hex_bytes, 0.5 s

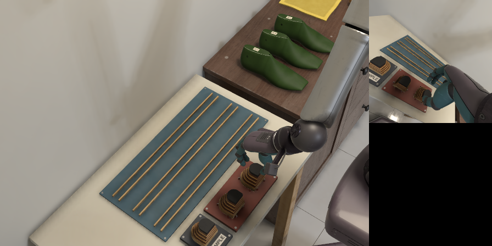R 113 1057 690, -1 100 1, -79 -2 62, 40, tips 15 20 124, 24 75 125, 6 75 125, -10 40 66, -21 39 59. Base. Camera 1211, -5 78 62, 100 6 0

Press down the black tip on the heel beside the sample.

A1A888AB080080080090C7FF7F18028008088078007FA80E800800800800800800800800800
